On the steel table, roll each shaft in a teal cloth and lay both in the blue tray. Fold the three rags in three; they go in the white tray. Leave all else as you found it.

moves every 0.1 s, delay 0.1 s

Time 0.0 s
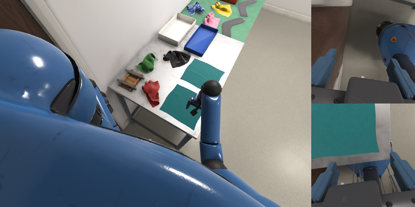C564 R556681326500600500587500451094e554647249 L423692334500600500587500451094e462653267 E530564

hold
L501500502500498500500
L503500506500495500494
L505500510500492500500
L505500511500491500490
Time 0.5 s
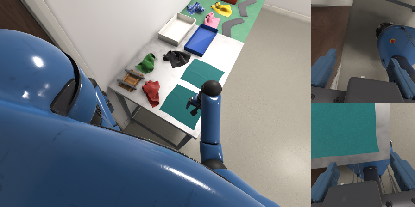C564 R556681326500600500587500451094e554647250 L424692336500600500589500455094e461653268 E530564

L505500512500490500500
L506499513500489500495
L507499514500488500500
L507500515500488500495
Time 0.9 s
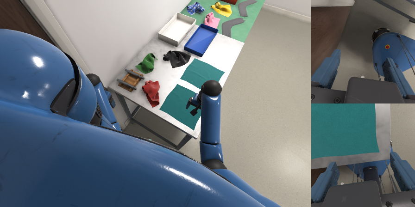C564 R556681326500600500587500451094e554647249 L426692341500600500595500468079e459653271 E530564

L507500515500487500500
L507500516501486500495
L508500517501486499500
L508500517500486499495
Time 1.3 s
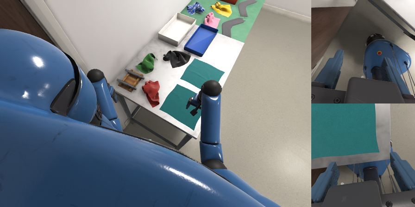C564 R556681326500600500587500451094e554647249 L429692349500600500600500491069e457652276 E530564

L508500517500486500500
L508500518500485500496
L508499519500484500500
L509499519501485500496
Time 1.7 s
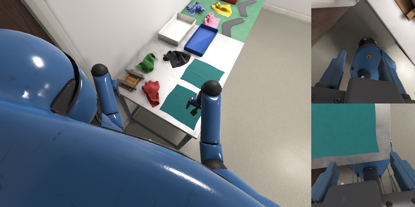C564 R556681326500600500587500451094e554647249 L433692357500600499599500514060e456652282 E530564

L509500519501485500500
L508500519500485500497
L508500519500485500500
L508500519500485500500
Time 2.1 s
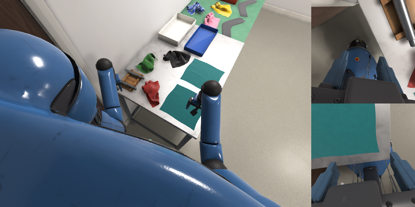C564 R556681326500600500587500451094e554647249 L436692365500600500594500534053e455651289 E530564

L508500518500485499500
L508500518501485499497
L508500518501485500507
L508500518500486500500
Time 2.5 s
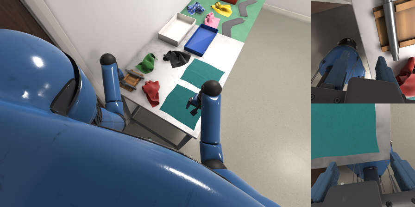C564 R556681326500600500587500451094e554647249 L440693374500600500581500558050e455649296 E530564

L508503518500486500500
L507507519500485500500
L507512520500485500500
L508516521501485500500
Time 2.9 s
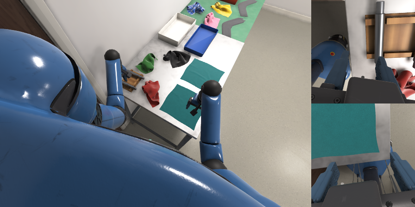C564 R556681326500600500587500451094e554647249 L444695383500600499566501575050e455647304 E530564

L507517519501487500500
L505515515500489500500
L503510509500493500500
L501503504501497500500
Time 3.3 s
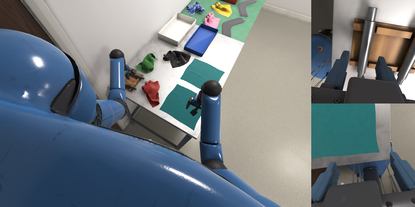C564 R556681325500600500587500451094e554647249 L446702390500600499551501586050e455643311 E530564

hold
L500499499
hold
hold
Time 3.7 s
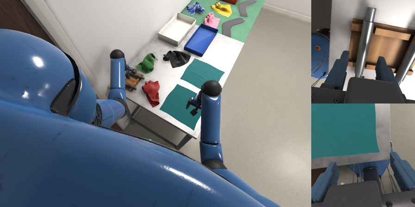C564 R556681326500600500587500451094e554647249 L447703391500600500549500587050e455643311 E530564

L500507500500500500503
L500513500500500500496
L500517500
L500518501500500500493
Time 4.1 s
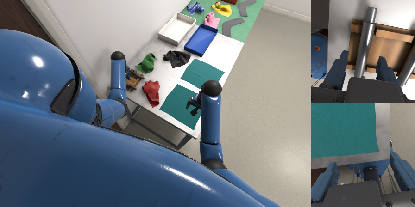C564 R556681326500600500587500451094e554647249 L447707391500600500549500587053e455643311 E530564

L500517500
L500513500
L500507500
hold
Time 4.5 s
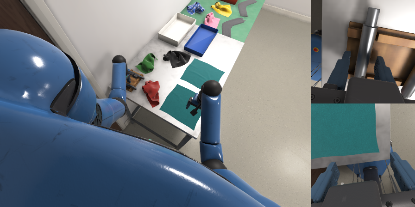C564 R556681326500600500587500451094e554647249 L447713391500600500549500587045e455642313 E530564

L500500499
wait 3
L500500500500500500460
L500500500500500500460
L500499500500500500460
